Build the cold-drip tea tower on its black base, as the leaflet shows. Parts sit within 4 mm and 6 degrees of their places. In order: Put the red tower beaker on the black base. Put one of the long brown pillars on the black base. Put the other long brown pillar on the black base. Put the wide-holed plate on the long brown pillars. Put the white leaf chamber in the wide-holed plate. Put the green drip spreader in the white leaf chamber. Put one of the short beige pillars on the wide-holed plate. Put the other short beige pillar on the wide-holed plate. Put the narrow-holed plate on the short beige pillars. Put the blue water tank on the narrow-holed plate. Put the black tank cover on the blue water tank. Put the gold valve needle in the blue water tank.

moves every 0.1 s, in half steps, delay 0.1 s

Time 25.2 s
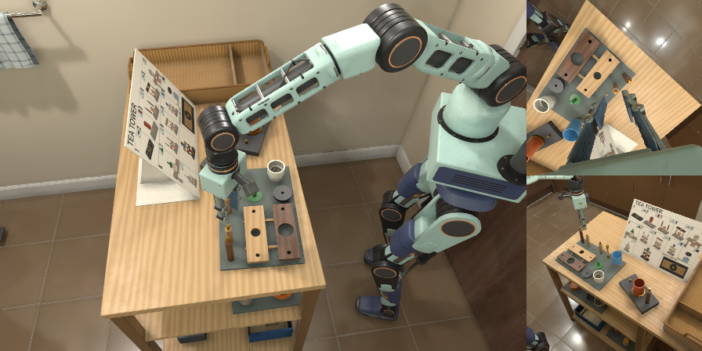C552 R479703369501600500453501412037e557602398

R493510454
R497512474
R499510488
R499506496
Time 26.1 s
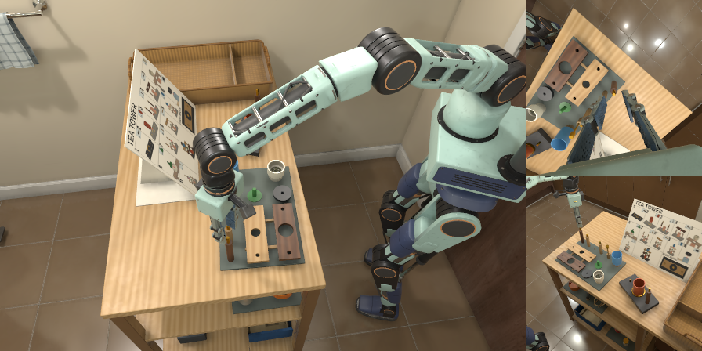C552 R478706360500600500453500412037e555610392

R501528502
R501548502
R502560499
R502560499
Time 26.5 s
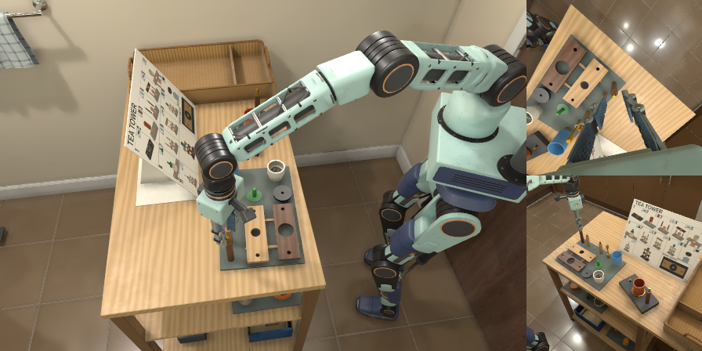C552 R478711361500600500453500412037e554612392

R500550500
R500538500
R500526500
hold
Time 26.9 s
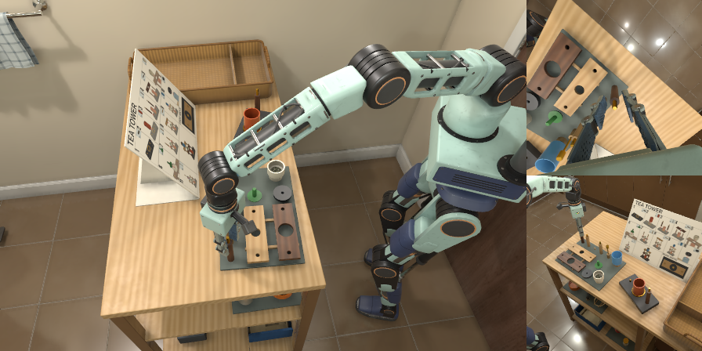C552 R478723361501600500453500412037e553618391

hold
R500500500500500500475
hold
hold
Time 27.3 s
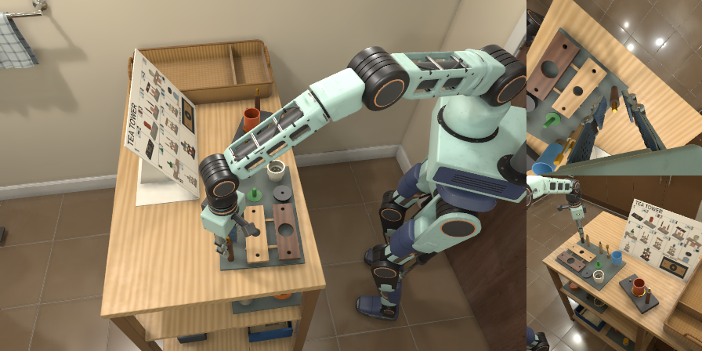C552 R478724361500600500453500412036e552619391

hold
hold
hold
R500500500500500500493
R500500500500500500504
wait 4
R500482500
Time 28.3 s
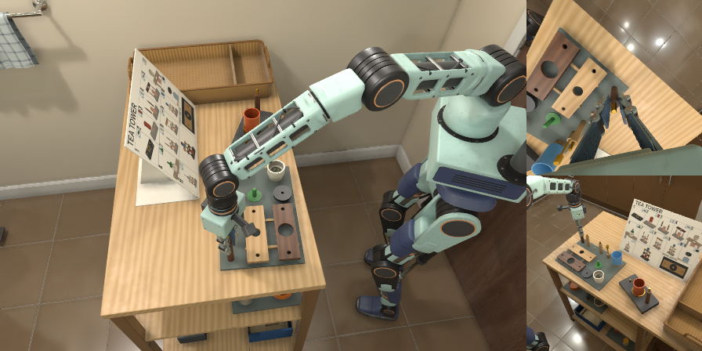C552 R478724361500600500453500412018e552619391

R501466504
R511458518
R523464535
R534468561
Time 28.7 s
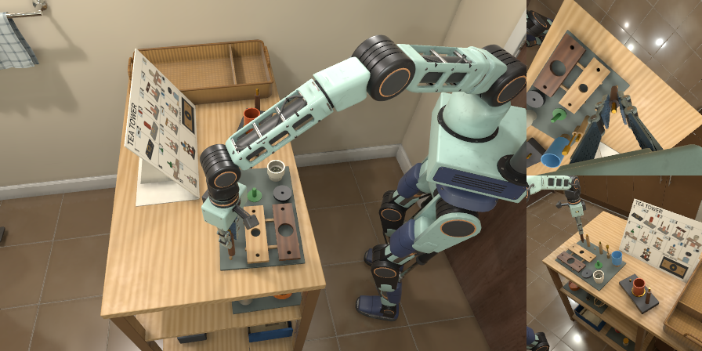C552 R480718363500600500453500412018e554613392

R545476583
R547482597
R544486600
R538490603
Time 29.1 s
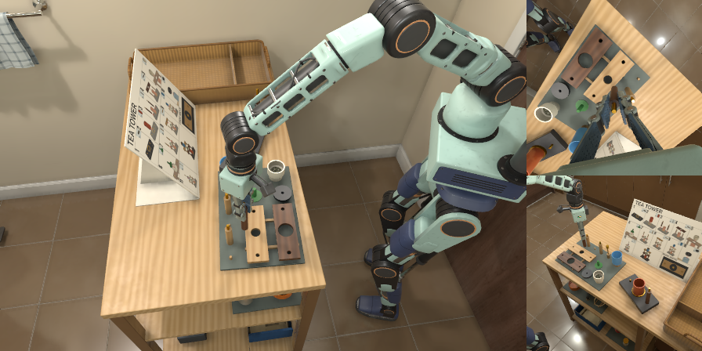C552 R489713381499600500453499412018e559596401

R532494603
R524494605
R517494608
R508494608
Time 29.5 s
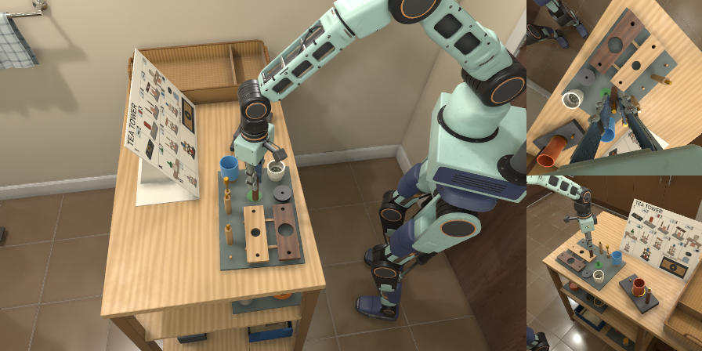C552 R495711404500600500453500412018e563587412

R502494608
R496494609
R488496610
R481498606
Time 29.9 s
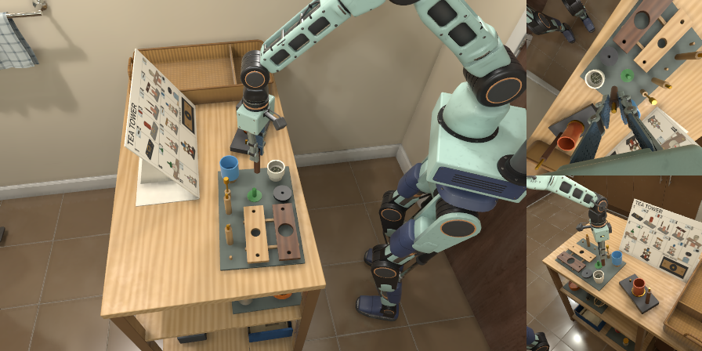C552 R495710428500600500453500412018e564584425

R474498605
R467500603
R464504598
R464510585
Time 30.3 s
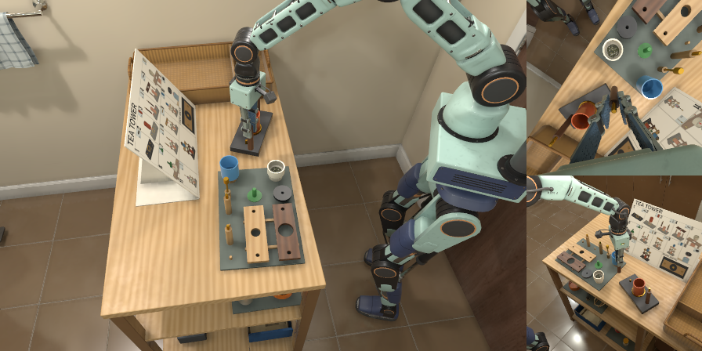C552 R489710451501600499453500412018e561589436

R470516569
R479518543
R488518522
R494512508
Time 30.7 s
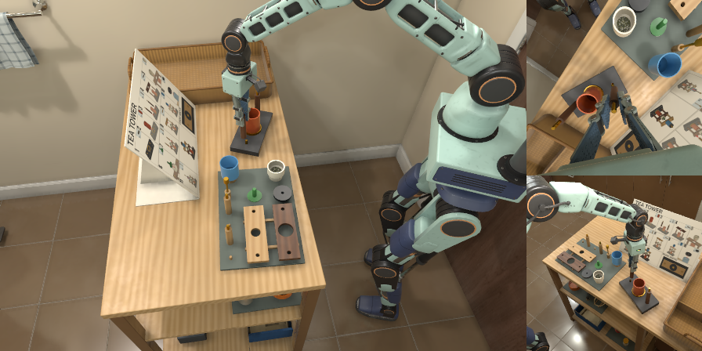C552 R483713464501600499453500412018e556598444

R499504502
hold
hold
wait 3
R502500499
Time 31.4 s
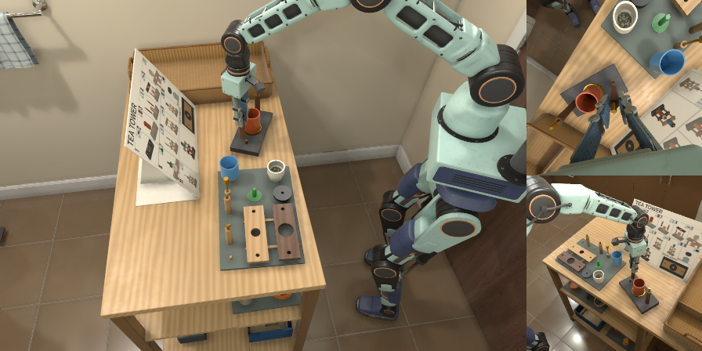C552 R483714464500600500453500412018e556599444

R505502496
R509504495
R509504495
R509504495
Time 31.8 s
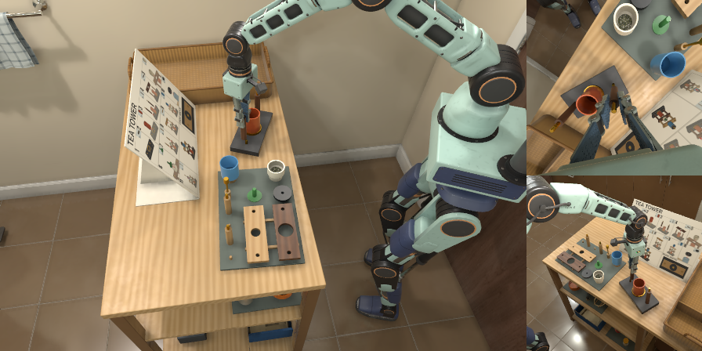C552 R484715464500600500453500412018e556598444

R509502495
R507504496
R504506499
R500508500
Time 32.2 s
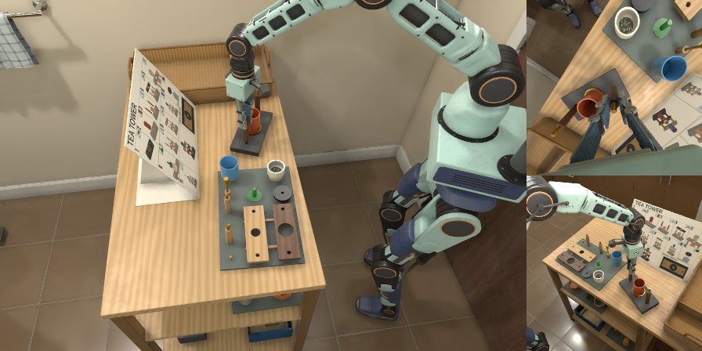C552 R486716463500600500453500412018e557597444

R500508500
R500508500
R500510500
R500510500
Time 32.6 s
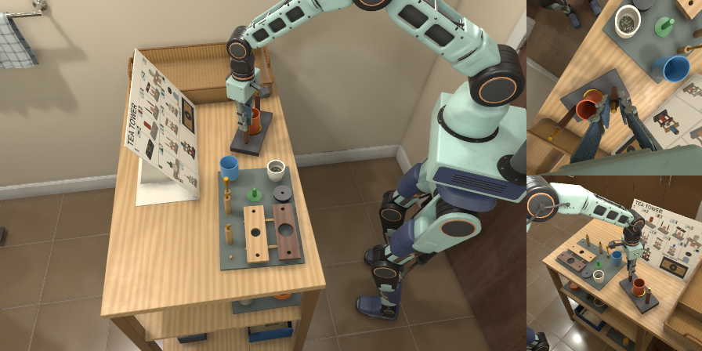C552 R486717463500600500453500412018e556598444

R500510500
R500508500
R500508500
R500508500
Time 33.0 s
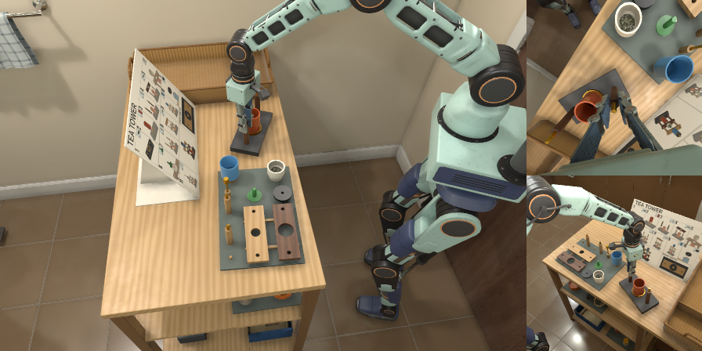C552 R486719463500600500453500412018e556599444

R500506500
R500504500
R500506500
R500508500
R500500500
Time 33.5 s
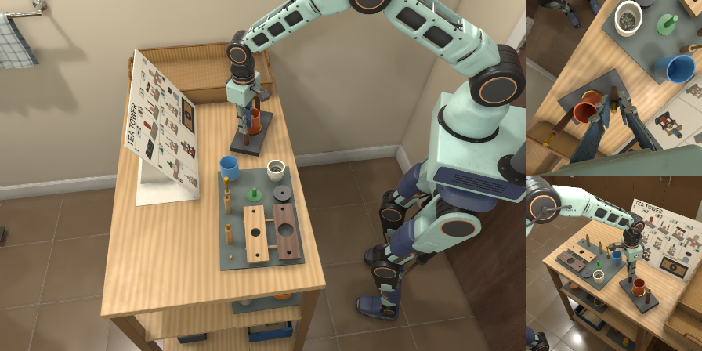C552 R486720463500600500453500412018e555600444

hold
hold
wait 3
R500500500500500500513
hold
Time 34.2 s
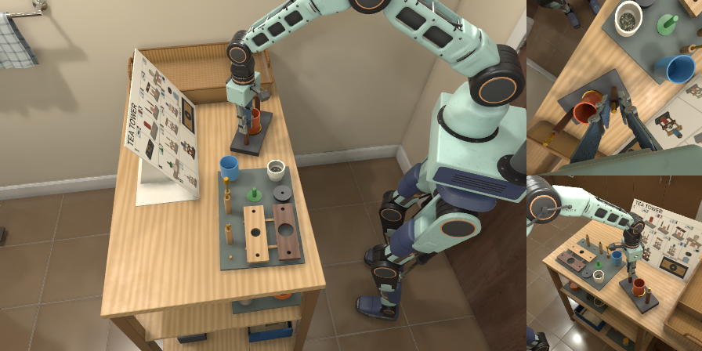C552 R486720463500600500453500412018e555600444

hold
hold
hold
hold
R500484500
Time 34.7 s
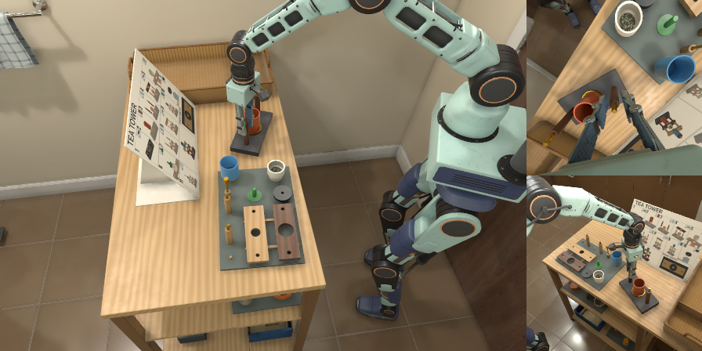C552 R486720463500600500453500412031e555600444

R500464500
R500440500
R501428498
R505436488500504500500
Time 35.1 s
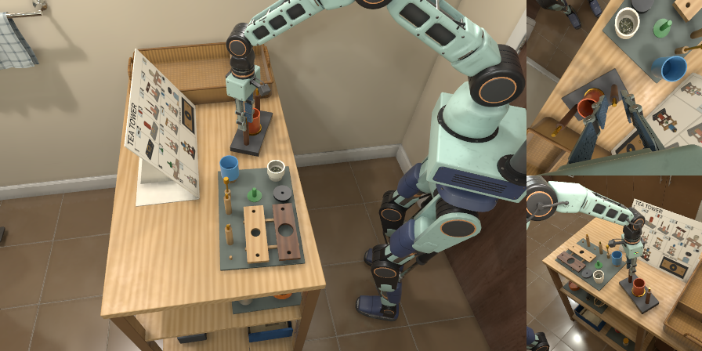C552 R486713463500600500453500412031e558596444

R511458474500508500500
R520484446500516500500
R527506421500522500540
R533522407499528498540
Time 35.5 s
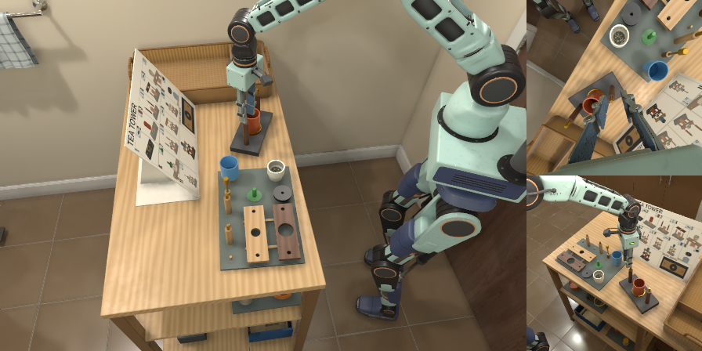C552 R488703457499600500447500415031e562588439

R533530405499532498540
R533532407500534500500
R535532405500536500500
R533532407500536500500
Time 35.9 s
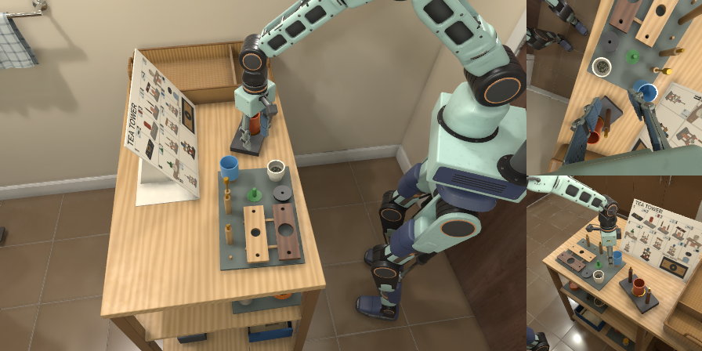C552 R495709436500600500429500430068e564584427

R533532407500536500500
R532530409498536501500
R534530409498536499500
R534532409499536498500
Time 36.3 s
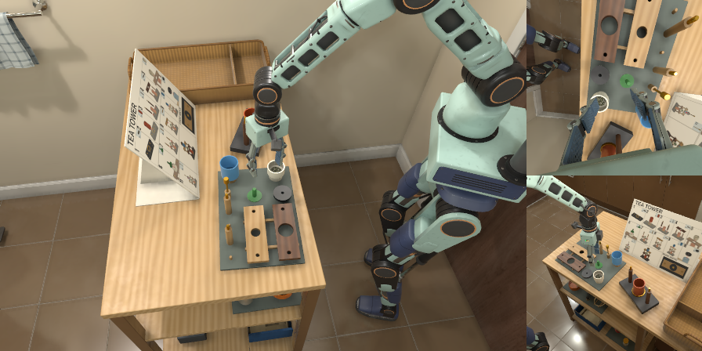C552 R503716416499600500412499452072e566584414

R533534405500536500500
R535534405500532500500
R532532409500528500500
R529532421498524501500
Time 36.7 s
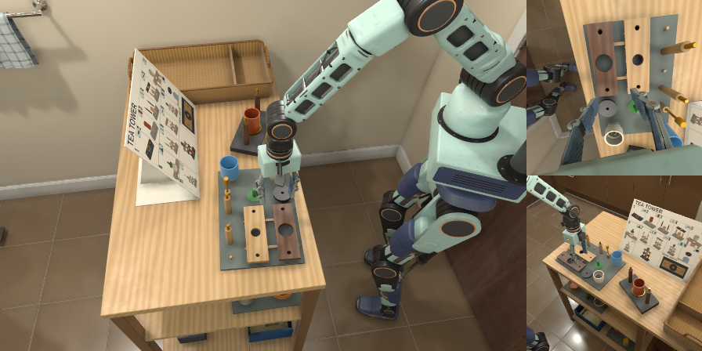C552 R510723396500600501403500477072e567586400

R525530435498518501500
R517524458500510500500
R508520477500504500500
R503512489
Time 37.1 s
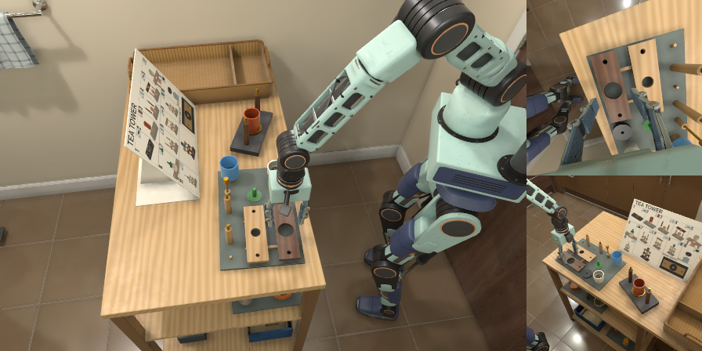C552 R516729382500600501400500491072e569590390

R501504496
R500502500
hold
hold
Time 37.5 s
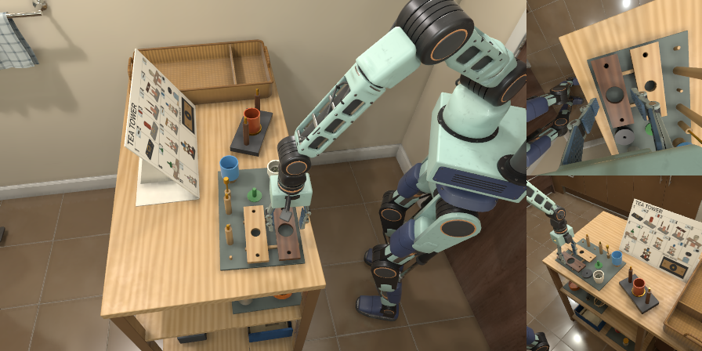C552 R516731380500600500400500492072e569591389

hold
R501508502
R499518502
R499528502
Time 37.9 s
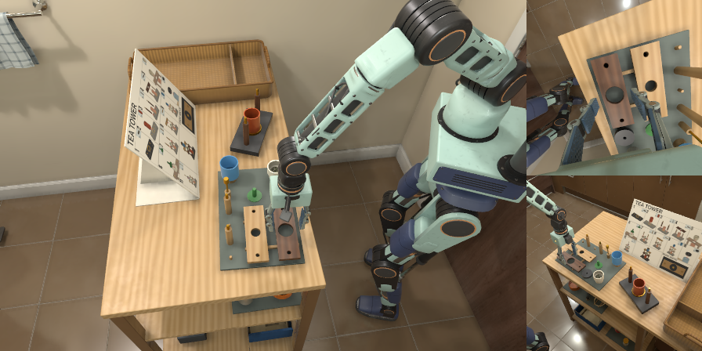C552 R516732380500600500400500491072e568591389

R499530502
R498524501
R500516500
R500508500
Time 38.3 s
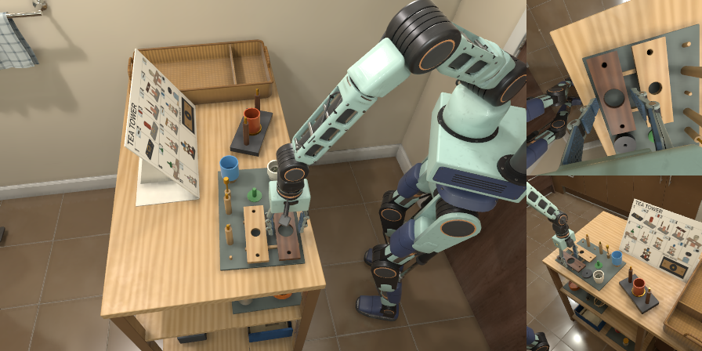C552 R516738381500600500400500491072e566595388

hold
hold
R500500500500502500479
hold
hold
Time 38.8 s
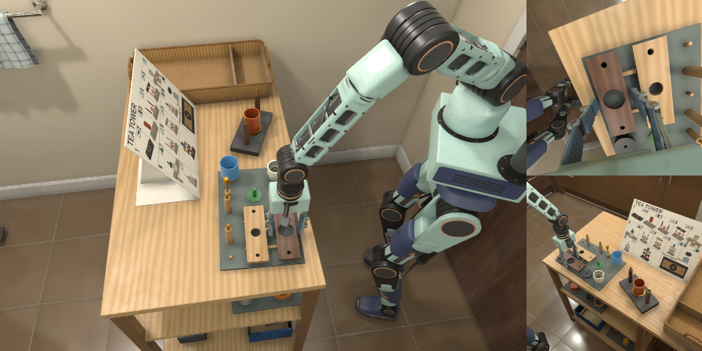C552 R516739381500600500400500492072e565596388

hold
hold
hold
R500500500500500500493
hold
R500500500500500500504
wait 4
R501484502
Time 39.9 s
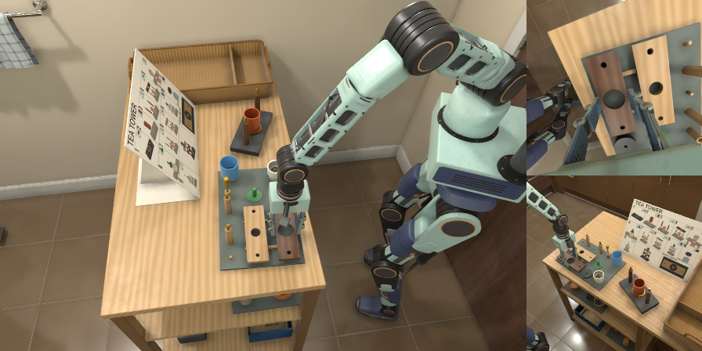C552 R516739381500600500400500492057e565596388

R500468508
R498454528500502500500
R496446549500504500500
R493446569499506498500
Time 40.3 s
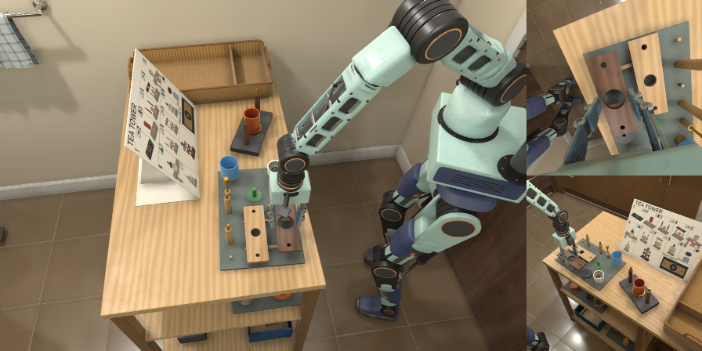C552 R516731385500600500400500493057e567591390

R489450584499508498500
R485458592500508500500
R482462595500508500500
R482466597502510499500
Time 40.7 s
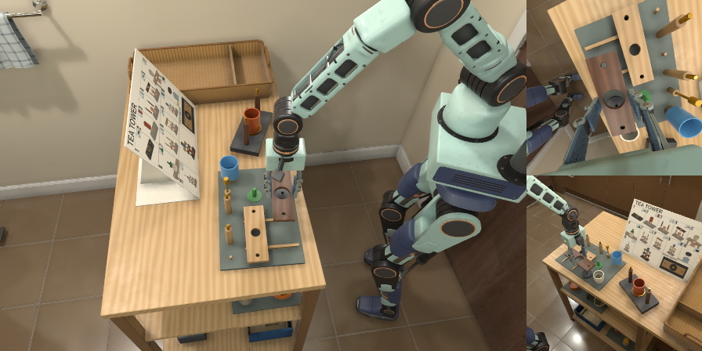C552 R513721403500600500400500499057e569584401

R478468596502510499500
R477470592500510500500
R473470593500510500500
R471470594500510500500
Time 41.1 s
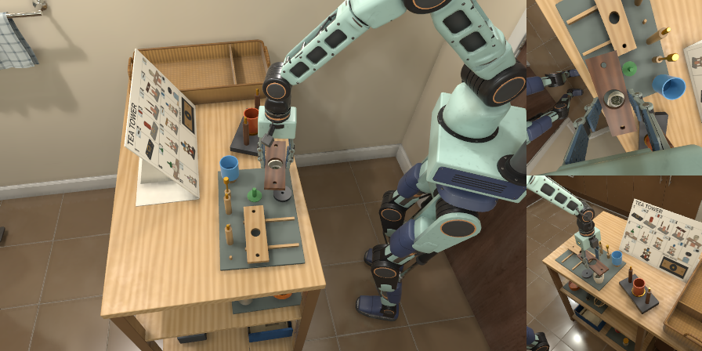C552 R508714424500600500400500507057e569581411

R469470592502510499500
R466470591502510499500
R462470590501510502500
R460470591501510502500
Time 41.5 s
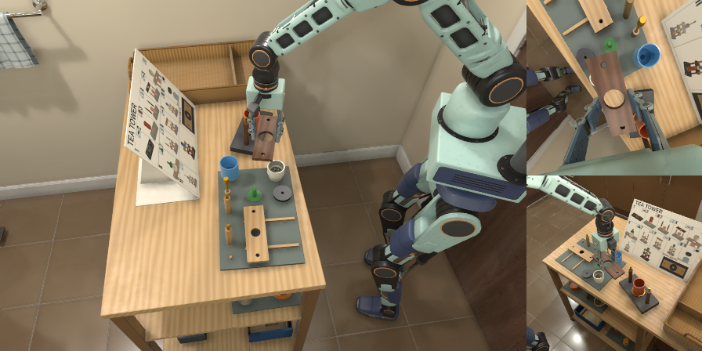C552 R501707444500600500401500514057e566582420

R459472587500510500500
R456474586500508500500
R453476589502508501500
R450482585502508501500
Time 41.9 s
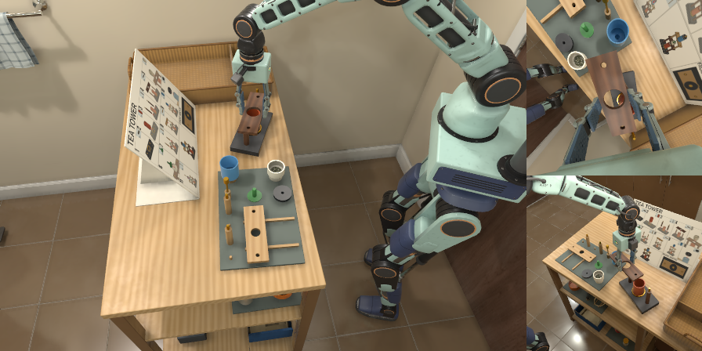C552 R491701464501600500402501521057e561588430

R451490581501508502500
R457504567501506502500
R464514554501504502500
R478520531
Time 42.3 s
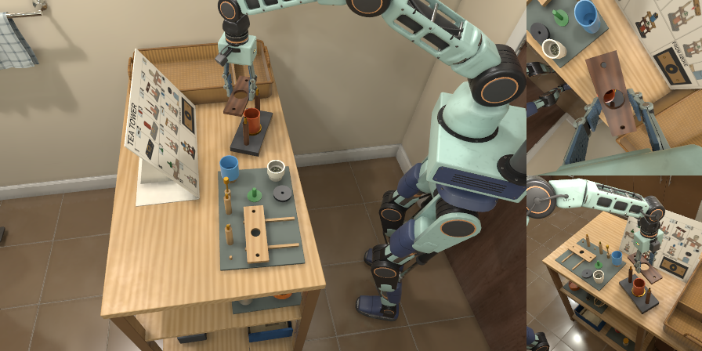C552 R481700480501600500403501526057e555599441

R489522514
R497514503
hold
hold
